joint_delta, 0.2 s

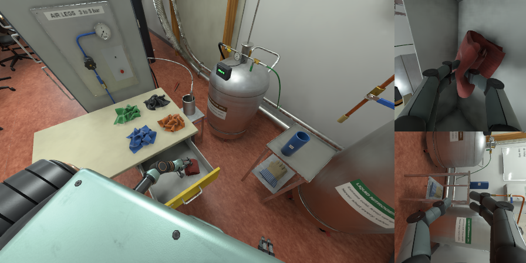R joints -48 3 76 0 52 2, 208 -252 719, 98 3 -17, 17 1 99, 34, tips 0 -26 145, 12 25 146, -12 25 146. L joints -14 11 82 60 -36 -68, 445 217 675, 61 -42 -67, -55 39 -74, 1, tips 0 12 146, 12 -6 148, -12 -7 147. Torso joints 740. Base. Head 22 52. Camera 120 28 1495, 57 23 -79, 37 -93 0

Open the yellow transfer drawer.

Rt500500500i500500500m500499500 L502509443623519374499t500474485i500523488m500521489 B500500500 E500500
